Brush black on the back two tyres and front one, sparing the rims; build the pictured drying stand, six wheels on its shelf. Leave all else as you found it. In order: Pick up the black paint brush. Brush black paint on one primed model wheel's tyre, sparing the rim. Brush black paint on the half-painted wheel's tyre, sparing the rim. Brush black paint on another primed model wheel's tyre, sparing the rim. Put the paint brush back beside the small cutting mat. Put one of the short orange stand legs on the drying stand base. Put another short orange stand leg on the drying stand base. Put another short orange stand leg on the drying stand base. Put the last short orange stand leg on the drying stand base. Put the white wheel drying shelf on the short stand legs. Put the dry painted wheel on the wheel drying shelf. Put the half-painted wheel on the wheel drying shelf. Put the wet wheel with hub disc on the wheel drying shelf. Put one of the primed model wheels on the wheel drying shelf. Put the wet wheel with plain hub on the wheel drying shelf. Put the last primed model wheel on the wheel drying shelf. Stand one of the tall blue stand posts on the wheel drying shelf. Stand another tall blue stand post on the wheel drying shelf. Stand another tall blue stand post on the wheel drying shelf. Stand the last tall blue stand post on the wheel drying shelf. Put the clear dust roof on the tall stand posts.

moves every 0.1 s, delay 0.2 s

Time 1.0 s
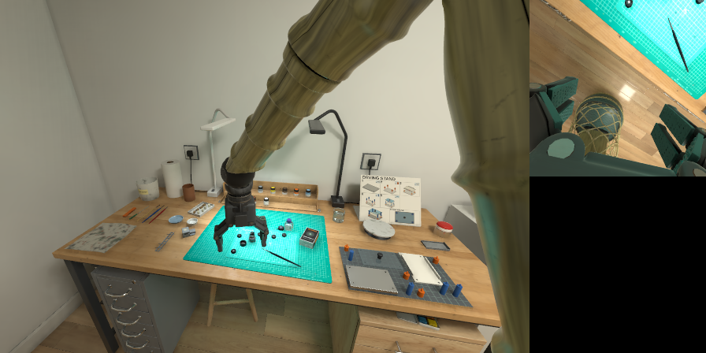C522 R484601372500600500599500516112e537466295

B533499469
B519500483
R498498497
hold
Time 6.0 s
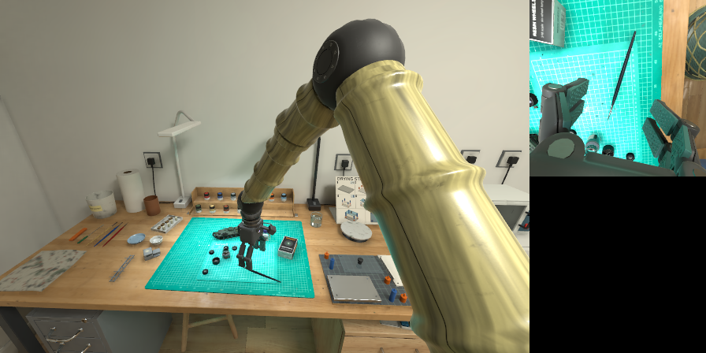C522 R490637398500600500456500410078e533490331

R500499499500500500460
R500500499501500500484
R499500500
R499504500
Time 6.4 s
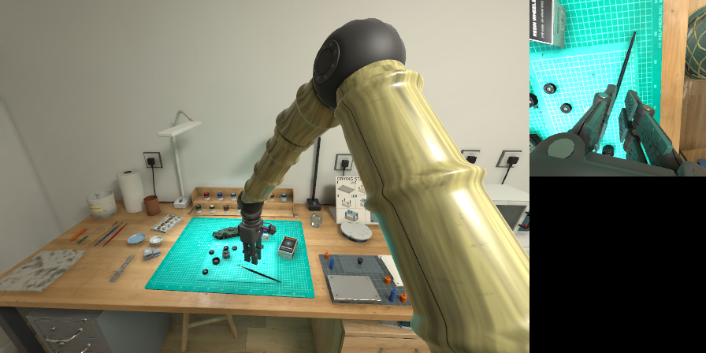C522 R490637398500600500456500410017e533490331

R499511501
R500517501
R500518501
R500518500e498510509
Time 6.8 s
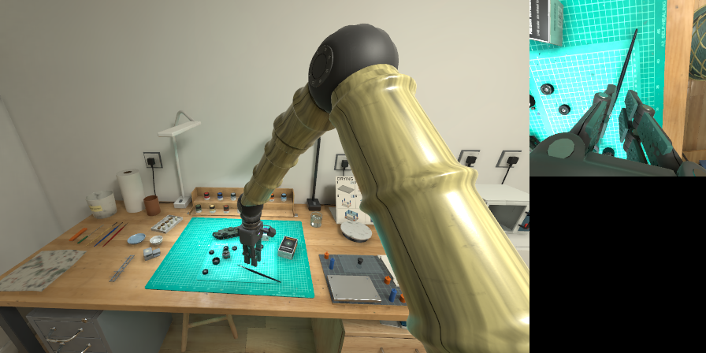C522 R489640398500600500456500410017e532491331

R500518499
R500517500
R499515500
R500511500
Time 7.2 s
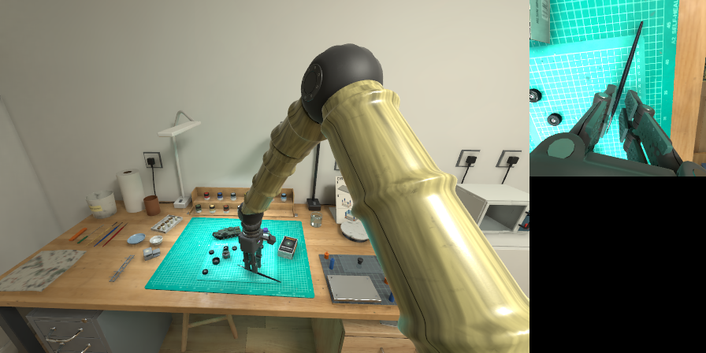C522 R489648398500600500456500410017e530496335

hold
R500501500
hold
hold
